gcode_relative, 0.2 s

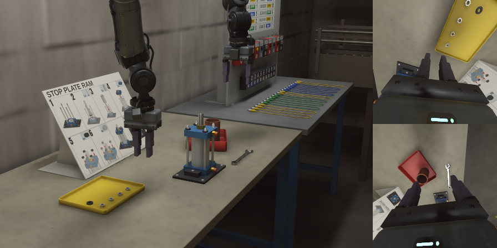R 304 -311 255, 0 0 -100, -100 0 0, 76. L 382 214 122, -1 0 -100, 98 19 0, 25. Base. Camera -312 1336 564, 43 -86 -26, -89 -45 1

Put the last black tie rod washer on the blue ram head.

T2 G91 G1 X25.4 Y43.5 Z-22.8 A0.1 B0.2 C-3.0 S24.6
